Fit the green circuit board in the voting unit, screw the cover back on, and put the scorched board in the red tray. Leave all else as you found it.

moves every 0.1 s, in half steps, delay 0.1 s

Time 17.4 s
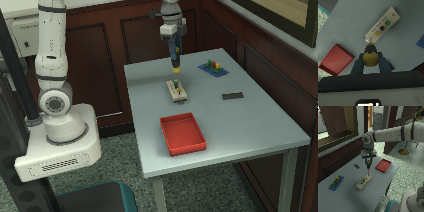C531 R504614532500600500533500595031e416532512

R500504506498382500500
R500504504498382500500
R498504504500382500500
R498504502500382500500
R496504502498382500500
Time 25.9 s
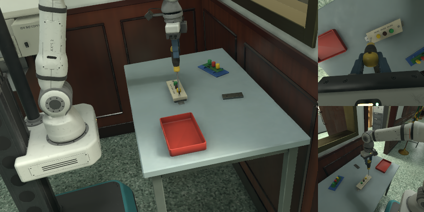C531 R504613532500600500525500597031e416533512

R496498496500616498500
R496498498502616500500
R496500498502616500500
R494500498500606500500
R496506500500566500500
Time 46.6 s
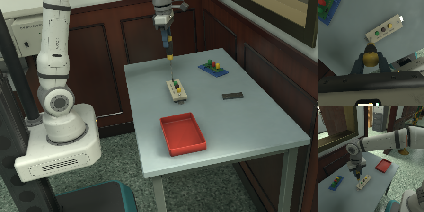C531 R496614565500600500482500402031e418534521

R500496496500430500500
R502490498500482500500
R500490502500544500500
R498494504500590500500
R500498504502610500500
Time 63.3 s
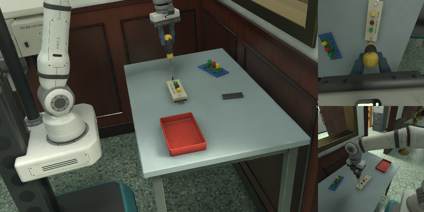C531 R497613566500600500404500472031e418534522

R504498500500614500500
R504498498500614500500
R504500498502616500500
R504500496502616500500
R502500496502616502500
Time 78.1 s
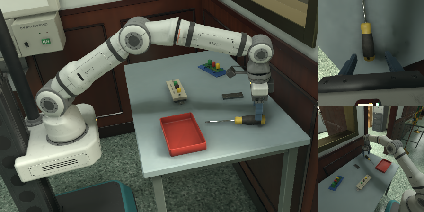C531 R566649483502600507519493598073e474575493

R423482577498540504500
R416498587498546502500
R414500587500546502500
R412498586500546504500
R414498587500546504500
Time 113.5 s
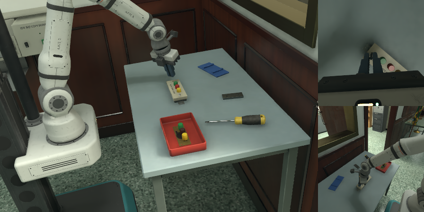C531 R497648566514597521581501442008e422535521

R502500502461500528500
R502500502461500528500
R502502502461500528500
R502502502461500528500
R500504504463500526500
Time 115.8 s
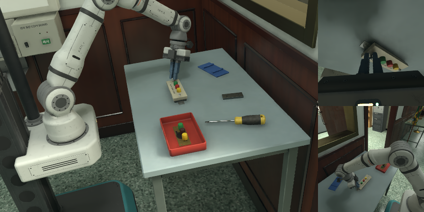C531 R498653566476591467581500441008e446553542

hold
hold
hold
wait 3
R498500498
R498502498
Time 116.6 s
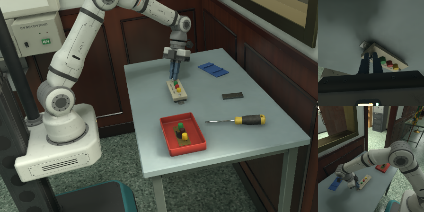C531 R498653566476591467581500441008e446553542

hold
R500504500
hold
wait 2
R500500500500500500510
R500500500500500500505
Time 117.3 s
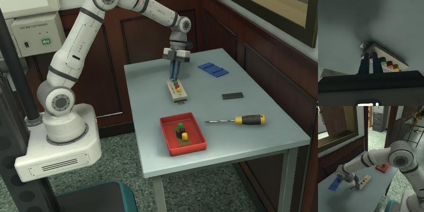C531 R498654566476591467581500441008e446553542

hold
hold
hold
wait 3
R500482500
R500464500
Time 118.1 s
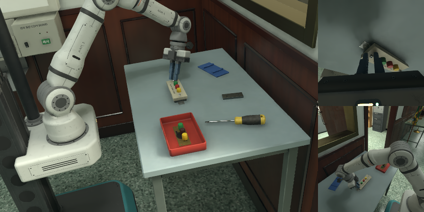C531 R498654566476591467581500441013e446553542

R500462500
R500472500
R500484500
hold
hold
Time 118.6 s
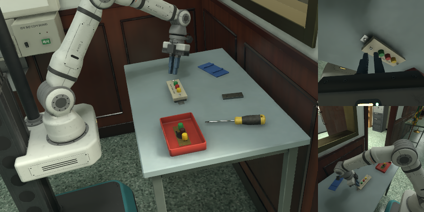C531 R498647566476591467581500441013e443551540

hold
R517500477506486502539
R536498453514472505500
R555498430520458507500
R565498419522448509500
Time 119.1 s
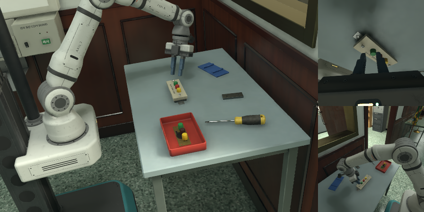C531 R505646557479593471590508458033e445550535

R572498411524442509500
R576498407524440507500
R576498405524438505500
R576498405522436503500
R574496405520436501500
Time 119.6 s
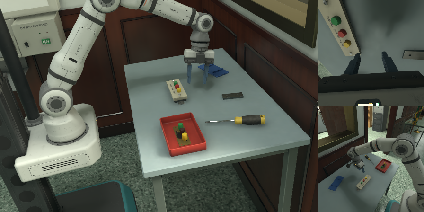C531 R525646533486597483597517515052e452551522

R576496405520436501500
R576498405520436501500
R576498405518434497500
R574496405516434495500
R574496405516436495500
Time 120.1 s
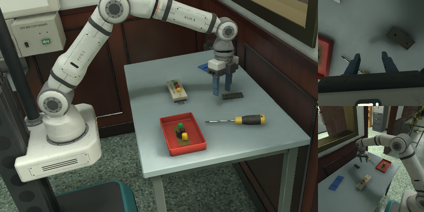C531 R544645510492600494575510566052e460556511

R576498407514436493500
R574498407514436491500
R568498415512440491500
R557502426508448490500
R536516453504466494500
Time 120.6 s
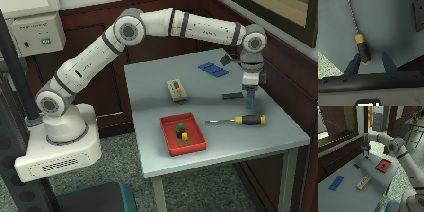C531 R563645485500600506527495596052e472570496

R517528479502484496500
R506522494
hold
hold
hold
R500516502500502500500
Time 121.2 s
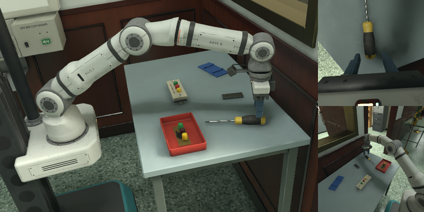C531 R567649481501600507516493598052e476577492

R500532500
R500538500
R498532500
R498530500
R500526500
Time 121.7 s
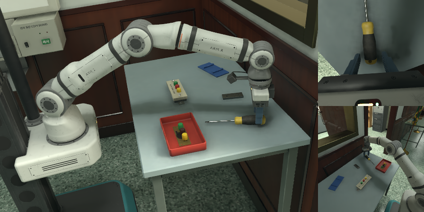C531 R567656481501600507517493598052e477579492

R500516500
hold
hold
R500500500500502500460
R500500500500502500460
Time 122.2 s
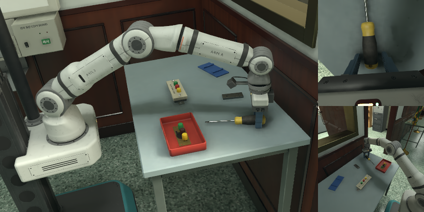C531 R567660481501600507517493598052e477580491

R500498500500500500460
hold
R498500500500500500460
R498500500500500500467
hold
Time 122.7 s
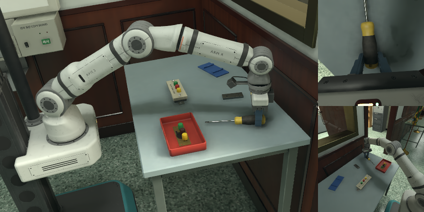C531 R567659481502600507517493598032e477580491

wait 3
R496482496501502514509
R491466488503506528500
R479460467505520530500
R468462447507536528500
R459460438509546528500
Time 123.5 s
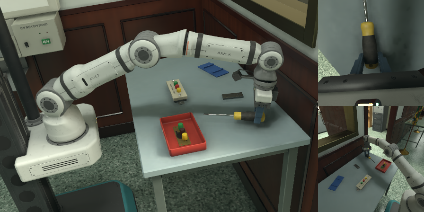C531 R565654478487599509525494597032e481589489

R454466442511548528500
R448464450513548527500
R442464456515550525500
R437464463517552523500
R433464471519552521500
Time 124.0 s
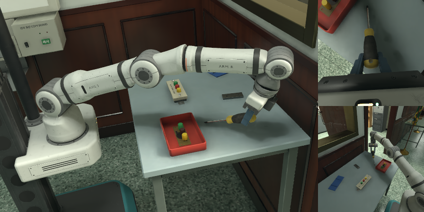C531 R552644463471591529566496575032e481597475

R431464479521552519500
R432466489523552517500
R438470497523548513500
R446474502522544511500
R460478504518534507500
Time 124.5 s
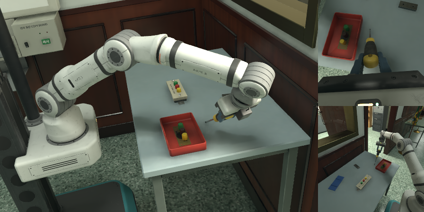C531 R534635458479578559594499535032e466576466

R472484505512522504500
R486492503506510502500
hold
R500500500502500500500
hold
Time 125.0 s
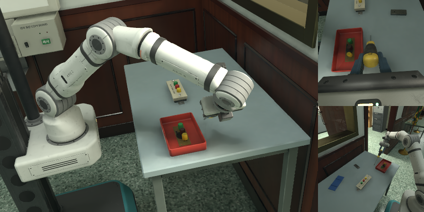C531 R528632459488571569598500517032e458567465

hold
R500498500500500500490
hold
hold
hold
hold
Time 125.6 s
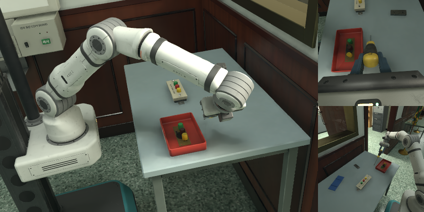C531 R528632459488571570599500517031e458568465

hold
R500472500
R500446502500496496500
R499438516497476478500
R499448534496452456500
R498458552496434440500
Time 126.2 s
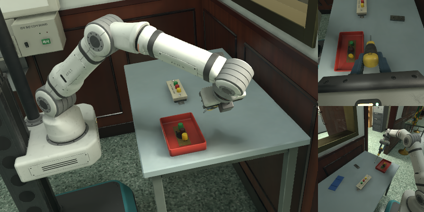C531 R528623460488572568597493525031e457565467

R494468560495422432500
R493472564493414432500
R489472568493412434500
R487474570493410436500
R483474571493408440500
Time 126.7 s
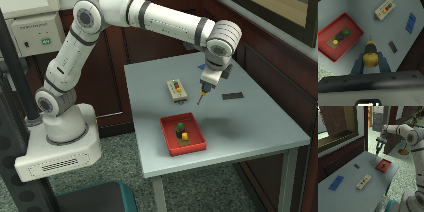C531 R526615477490582556538451579031e449551481

R479476573490404444500
R475478573490402448500
R471478573490402450500
R469480571490400454500
R467484569490398458500
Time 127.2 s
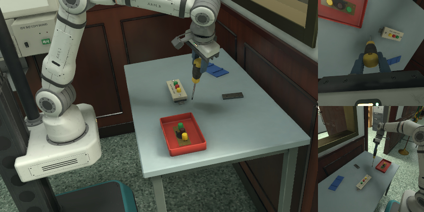C531 R520609496493591540440464571031e436540495

R465488569490396462500
R463490567488396463500
R461492562487396467500
R462494558487394471500
R464496557487392475500
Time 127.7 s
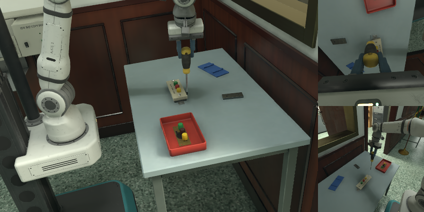C531 R510606514496597524401498488031e422534505

R464496555485392479500
R468498551485392483500
R470500547485392487500
R474502543484398491500
R483512531488426494500
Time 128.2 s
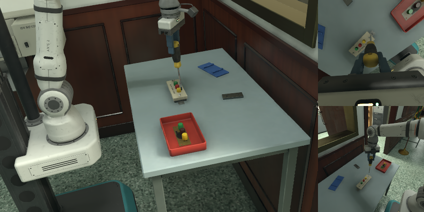C531 R501606528498600506459505409031e412531510

R491524518494458498500
R496518506498482500500
hold
hold
hold
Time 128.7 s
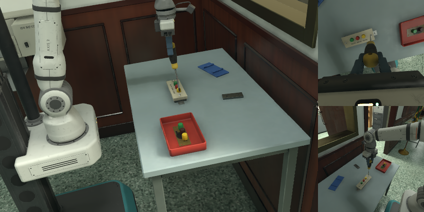C531 R498609533500600500496500400031e411531511

R500510500500500500500
R498520498
R498522498
R498518498
R498510500
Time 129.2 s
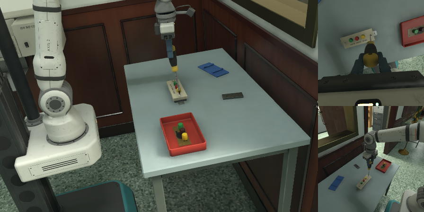C531 R498613533500600500496500400031e411531511

R500508500
hold
R502508500500500500500
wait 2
R510506500
R518506499
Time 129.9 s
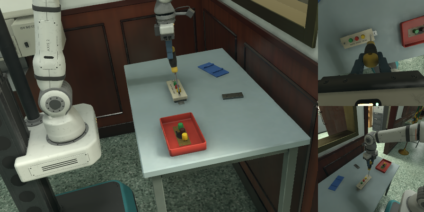C531 R498613533500600500496500400031e411531511

R524506499
R522506499
R516506499
hold
hold
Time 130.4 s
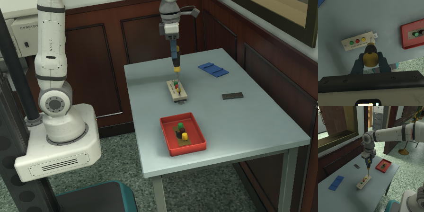C531 R502613533499600501496501400031e415532512

R500506502498550496500
R498506504498598498500
R500506504500616498500
R502506502500620500500
R504506502500620500500
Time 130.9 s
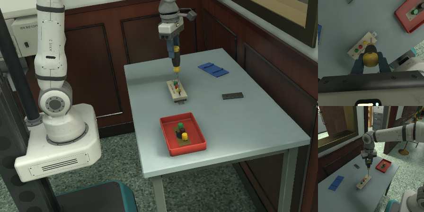C531 R502613533500600500443500418031e414532512

R504506502500620500500
R504506500500620500500
R504504500502620500500
R504504498502620500500
R504504498502620500500
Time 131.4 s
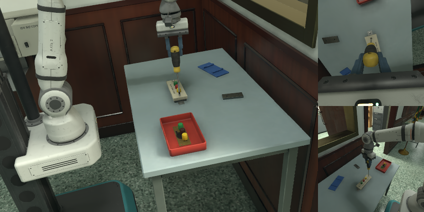C531 R503613534501600500401501514031e415532512

R504504498502620502500
R504504498502620500500
R502504496502618500500
R502504496502618500500
R502504496502620500500
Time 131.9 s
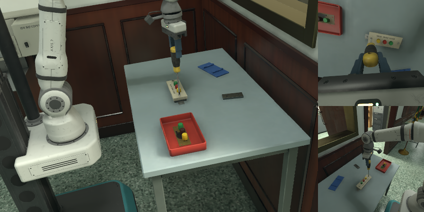C531 R503613533500600499468501595031e416532512

R500504496502620500500
R498504496502620498500
R498504496502620498500
R498504498502620498500
R498504498502620498500
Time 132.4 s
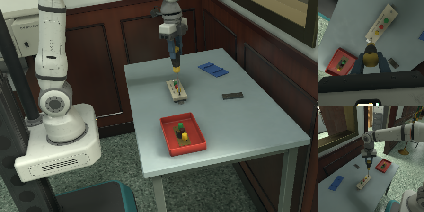C531 R503613532500600500571500571031e416532512

R496504500500620498500
R496504500500620498500
R498504502500620498500
R498504502500620498500
R498504502500620498500
